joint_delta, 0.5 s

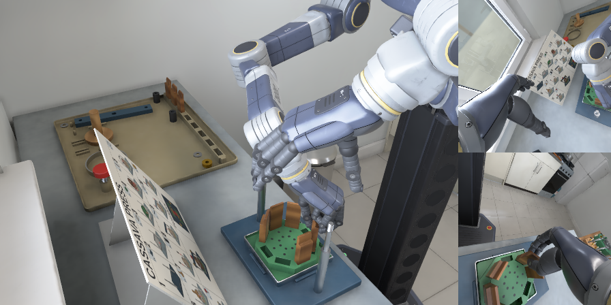R joints -21 76 -79 54 107 -80 -78, 325 221 123, 3 1 -100, -85 53 -2, 9, tips 15 33 124, 23 57 125, 6 57 125, -10 43 56, -22 42 51. L joints 72 87 -42 88 94 -102 -11, 446 373 392, 0 0 -100, -88 48 0, 96, tips 15 12 123, 21 -106 124, 4 -106 125, -13 -107 122, -28 -104 102. Torso joints 606. Base. Camera 651 735 725, -22 -78 -59, -96 27 -1

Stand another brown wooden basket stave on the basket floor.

R499481497495489512482491t500514496i499493498m500491496r500500500l500500500 B500500500
